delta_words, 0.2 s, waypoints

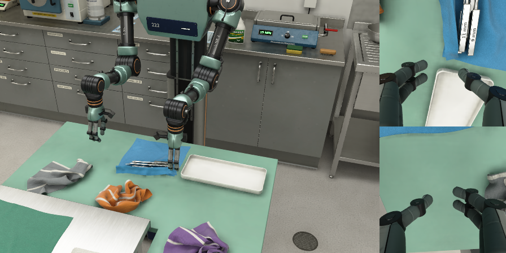R -367 950 1380, -1 100 0, -31 -1 -95, 31, tips 0 -24 145, 12 24 147, -12 24 146. L -44 960 1217, -1 100 0, 13 0 99, 48, tips 0 33 145, 12 -32 147, -12 -32 146. Base. Camera 1884, 1 55 84, 100 -1 0

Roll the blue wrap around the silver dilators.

R left 5 down 1 away 2 tipaway 0 open 1t500500500i500501500m500500500 L left 5 up 1 away 2 tipaway 0 close 1t500500500i500500500m500500500 B492453499
